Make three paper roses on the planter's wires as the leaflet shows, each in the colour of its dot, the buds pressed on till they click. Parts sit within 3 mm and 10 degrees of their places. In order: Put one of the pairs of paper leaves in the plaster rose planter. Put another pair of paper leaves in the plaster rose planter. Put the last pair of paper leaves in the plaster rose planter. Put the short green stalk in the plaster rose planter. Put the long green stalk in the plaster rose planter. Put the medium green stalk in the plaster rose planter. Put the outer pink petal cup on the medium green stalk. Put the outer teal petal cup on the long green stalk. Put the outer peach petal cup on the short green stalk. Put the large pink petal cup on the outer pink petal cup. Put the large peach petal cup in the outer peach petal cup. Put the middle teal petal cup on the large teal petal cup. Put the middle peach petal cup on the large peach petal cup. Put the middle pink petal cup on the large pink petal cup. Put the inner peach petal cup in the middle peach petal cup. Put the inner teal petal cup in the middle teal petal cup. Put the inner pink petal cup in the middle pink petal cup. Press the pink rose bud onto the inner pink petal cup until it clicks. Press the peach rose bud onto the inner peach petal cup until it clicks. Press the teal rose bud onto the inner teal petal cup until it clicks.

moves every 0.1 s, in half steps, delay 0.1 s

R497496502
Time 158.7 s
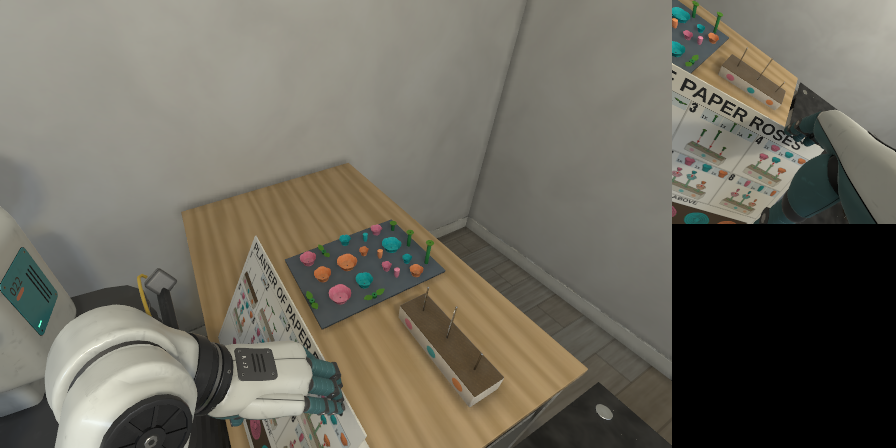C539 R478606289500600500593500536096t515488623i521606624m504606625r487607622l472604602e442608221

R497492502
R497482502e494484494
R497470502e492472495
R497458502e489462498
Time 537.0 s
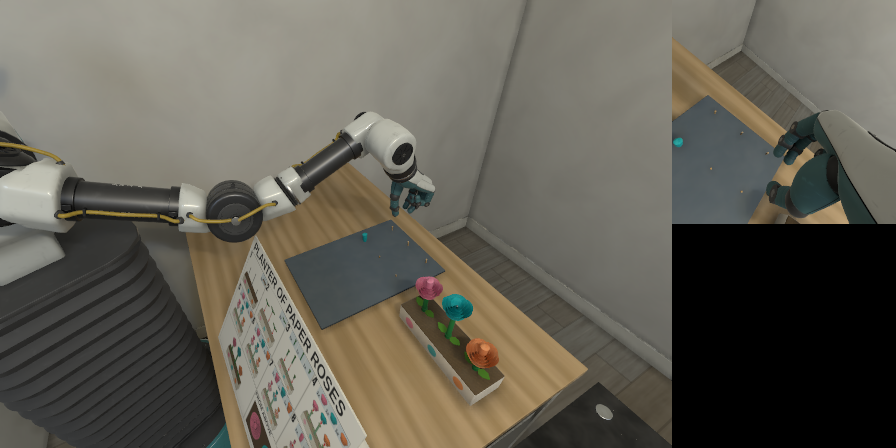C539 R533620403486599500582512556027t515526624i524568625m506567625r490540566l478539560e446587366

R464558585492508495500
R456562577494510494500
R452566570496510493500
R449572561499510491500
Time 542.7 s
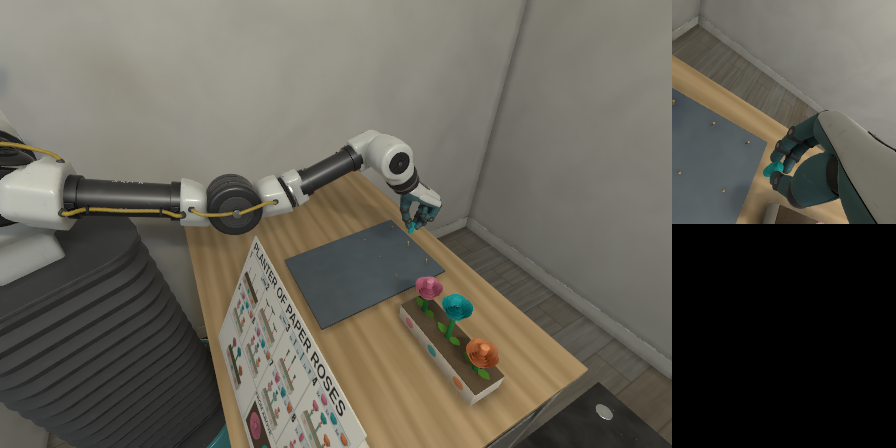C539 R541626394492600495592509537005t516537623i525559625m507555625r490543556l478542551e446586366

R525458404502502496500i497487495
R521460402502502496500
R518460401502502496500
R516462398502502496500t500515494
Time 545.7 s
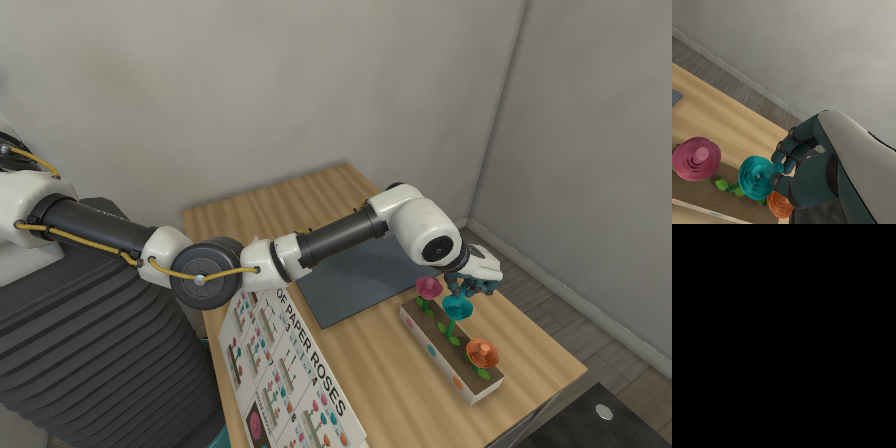C539 R552624341506600500594494534005t515537624i523559625m506555625r490543556l478542551e447589328

R495510503
R494502499
R494502499
R494502499
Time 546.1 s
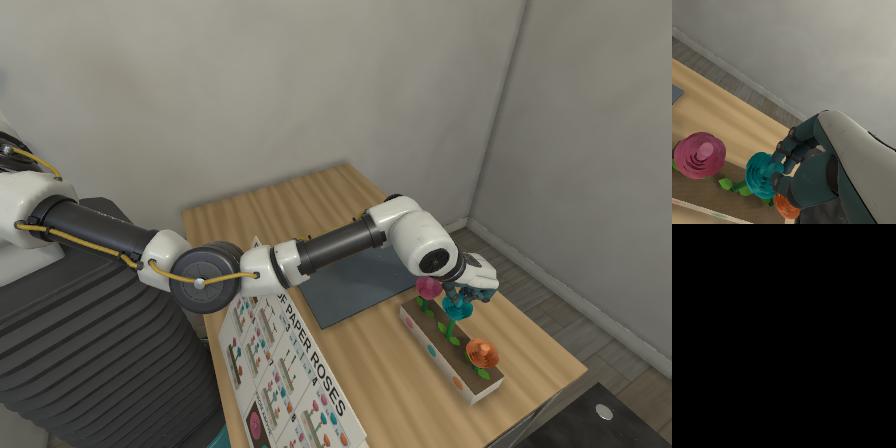C539 R552628342507600501594494534005t515537624i523559625m506555625r490543556l478542551e447590328

R496502500
hold
hold
hold
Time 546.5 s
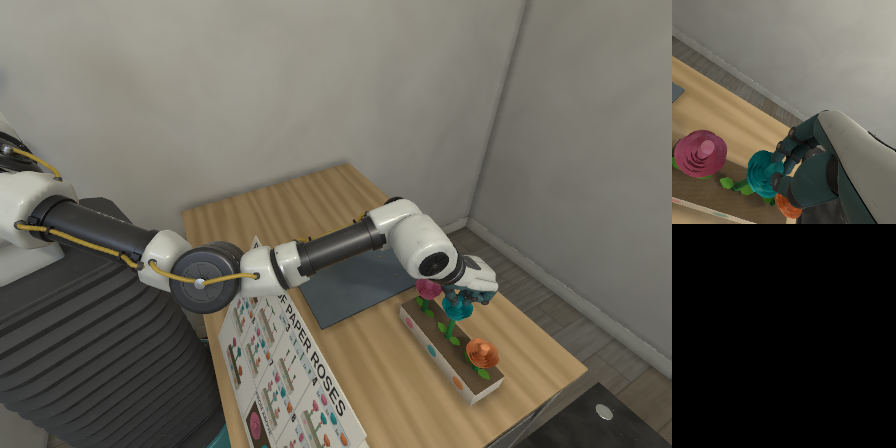C539 R552629341507600501594494534005t515537624i523559625m506555625r490543556l478542551e447590328

hold
R494500499
R494504499
R496506500
R496504500
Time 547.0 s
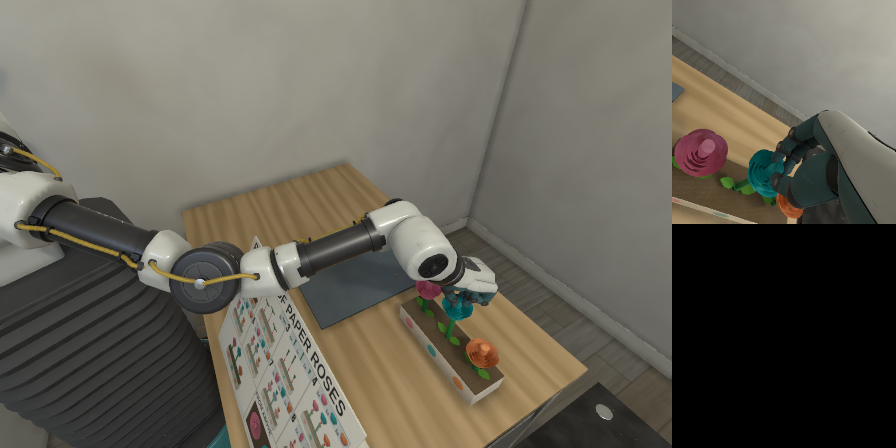C539 R552630341507600501594493534005t515537624i523559625m506555625r490543556l478542551e447591328

R494508499
R496510500t500516494m500495497
R496510500
hold
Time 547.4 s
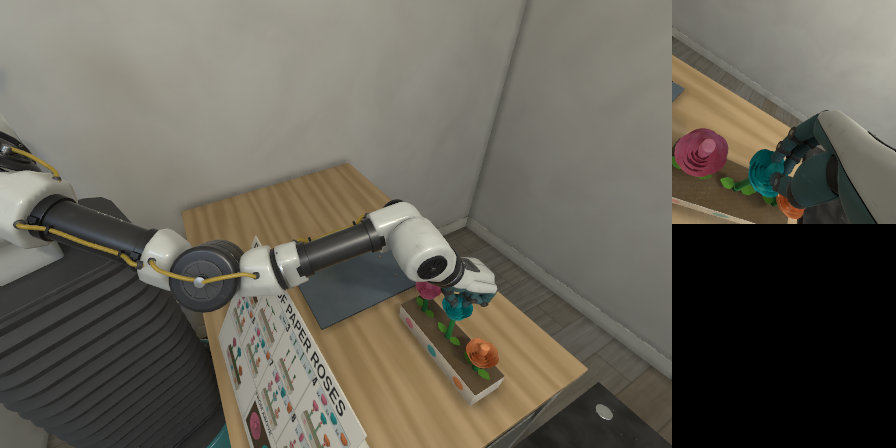C539 R552630341507600501594493534005t515537624i523559625m506554624r490543556l478542551e447590329

Rt500517494i498486495
Rt500518493i498485494m500494497
hold
R496504500
R496498500
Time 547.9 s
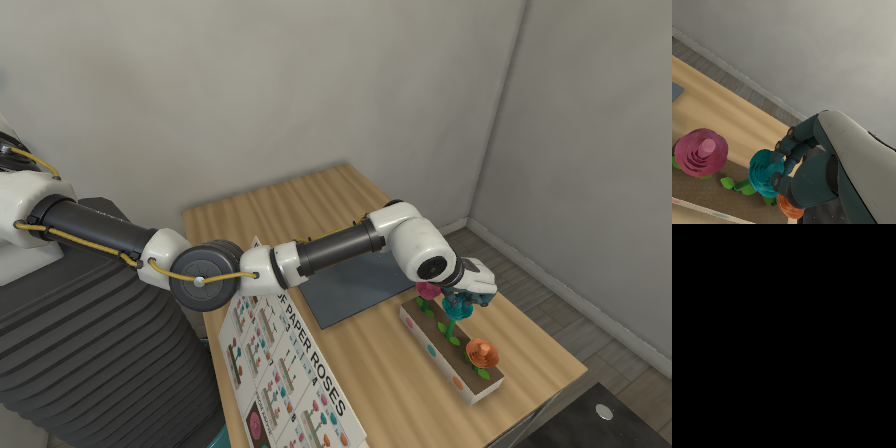C539 R552630341507600501594493534005t514537624i525558625m506555624r490543556l478542551e447590329

R496494500
R494490499
R494490499
Rt501517494m500494498
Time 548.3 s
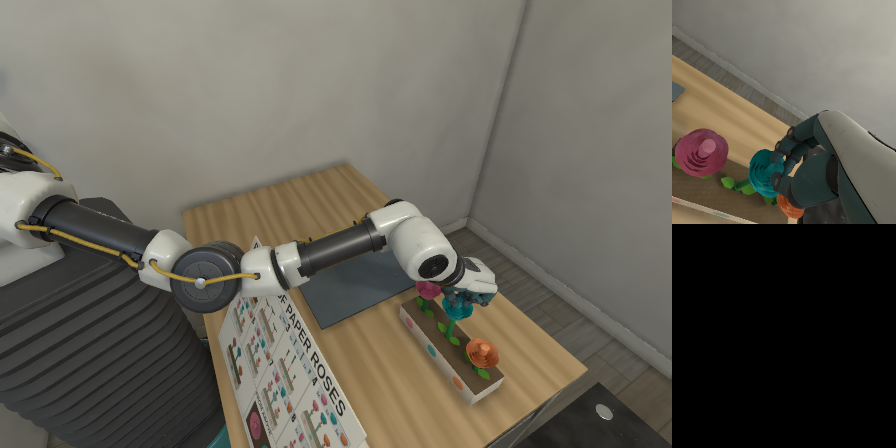C539 R552630342506600501594494534005t514537624i525558625m506555625r490543556l478542551e447591328

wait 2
Rt501512496i497490496m500496498
Rt500504499i499497499m500499499
Rt500499500i500501500m500501500
Rt500497500i500503500m500503500
Rt500495500i500504500m500505500
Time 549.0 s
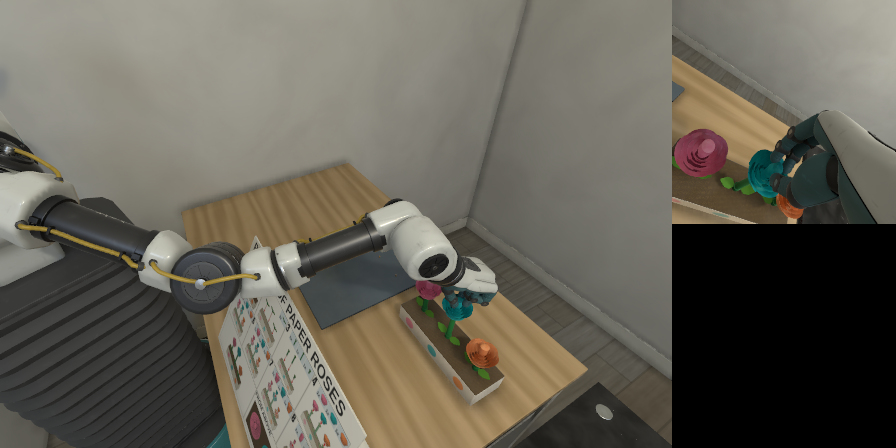C539 R552630341507600501594494534007t514535624i525560625m506556625r490543556l478542551e447591328

Rt500484500i500515500m500517500r500498504l500499504
Rt500476500i499521500m500523500r500499503l500499503
Ri499518500m500520500r500498506l501498505
Rt501489500m500512500r500499504l500500503
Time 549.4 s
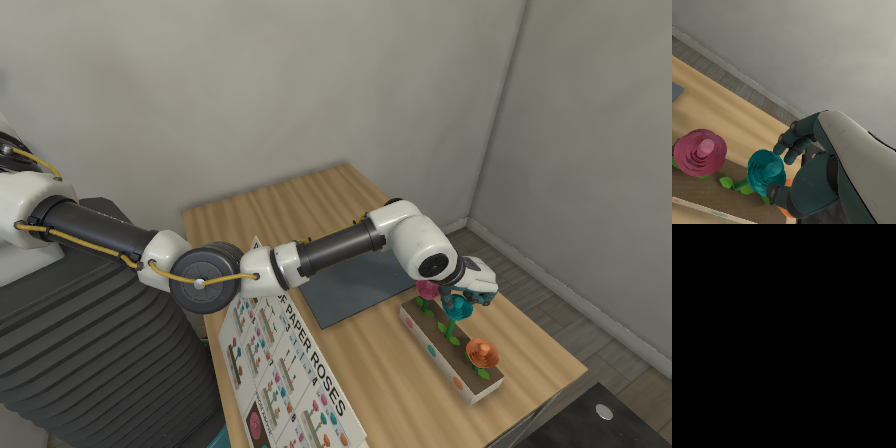C539 R552629341507600501594493534039t514520624i525575626m506572625r490542559l478541553e447590328

Rr500500504l500500503
Rr500500502
Rr500500502l501500502
R496494500r500500502
R496486500r500500502
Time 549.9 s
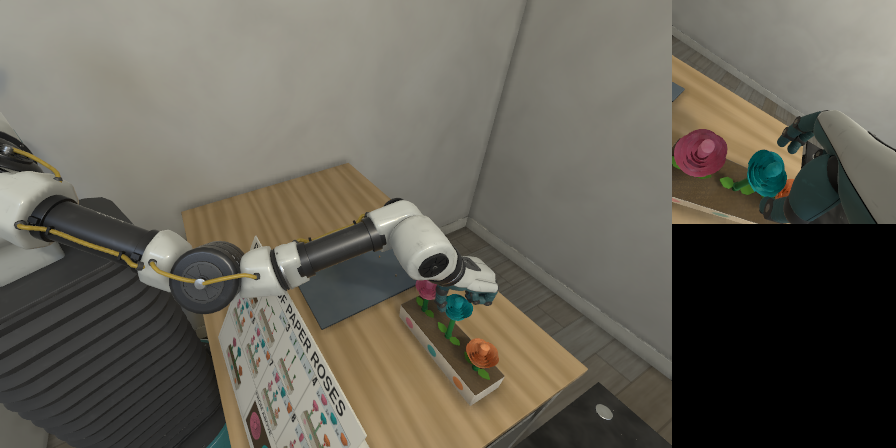C539 R552629341507600501594493534060t515509624i524584626m506584625r490541564l478540558e447590328

R494472499r500499501l500499501
R493450497r500499501
R493430493
R491412482
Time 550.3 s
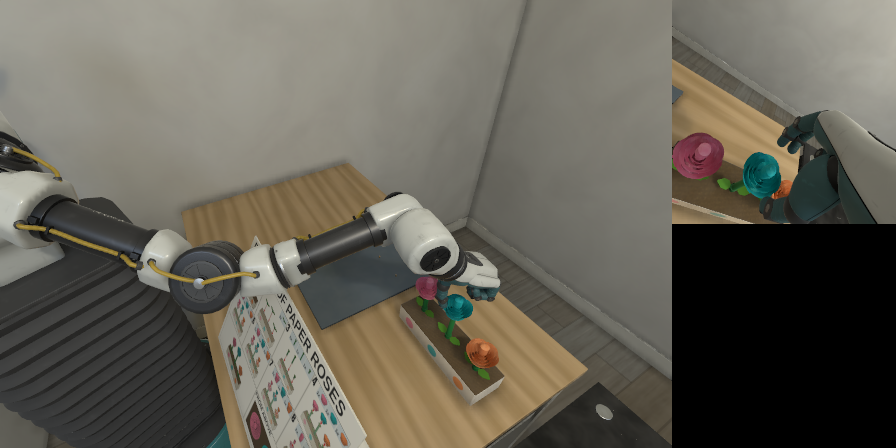C539 R552625341507600500594494534060t515509624i524584626m506584625r490540566l478539559e447589327

R490406469l501500500
R489412460
R488428458
R489450467
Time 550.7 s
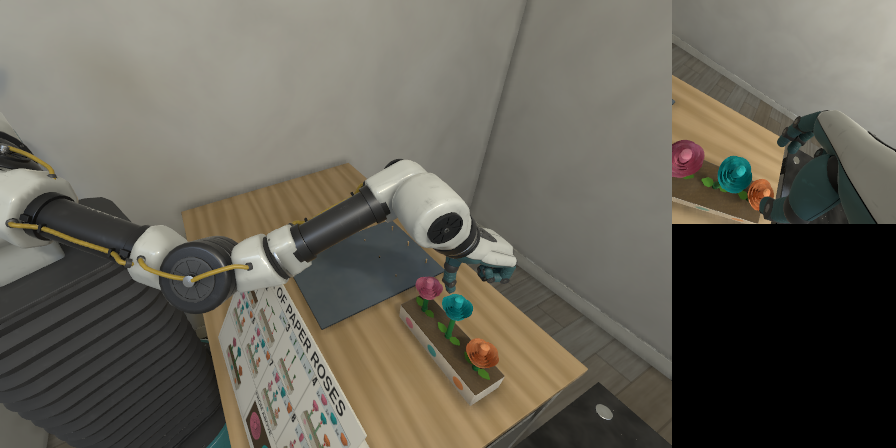C539 R551607335507600501594493534060t515509624i524584626m506584625r490540566l479539559e448583323

R491466475
R492480484
R494488490
hold
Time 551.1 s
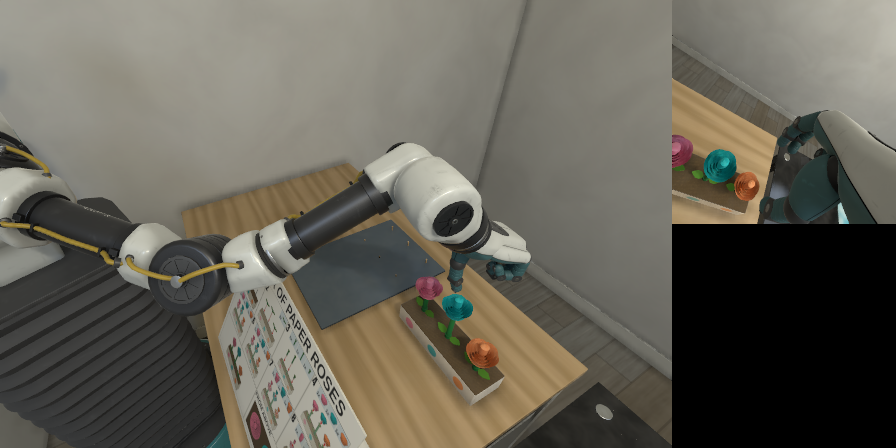C539 R550600330507600501594493534060t515509624i524584626m506584625r490540566l479539559e449579319

hold
hold
hold
hold
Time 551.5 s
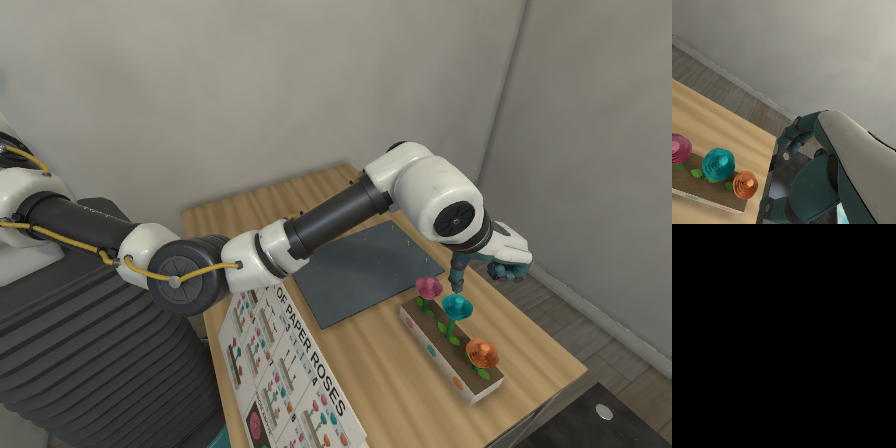C539 R550599329507600501594493534060t515509624i524584626m506584625r490540566l479539559e449579319

hold
hold
hold
hold
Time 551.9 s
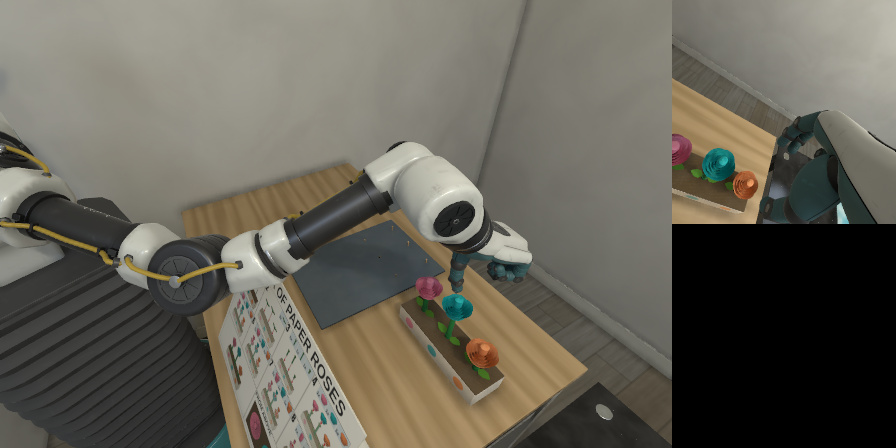C539 R550599329507600501594493534060t515509624i524584626m506584625r490540566l479539559e449579319

done
